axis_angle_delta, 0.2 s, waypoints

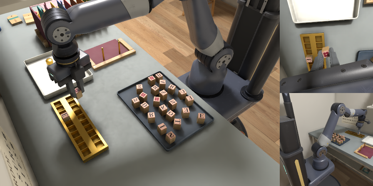R 579 -88 864, 0 0 -100, -97 -23 0, 19. Base. Camera 706 423 1390, -39 -55 -74, -82 58 0

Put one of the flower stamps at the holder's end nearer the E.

position: 5.9 -2.7 -0.1; rotation: 0.00 0.00 -1.00 12.8; gripper: 1.5
base: 0.0 0.0 0.0
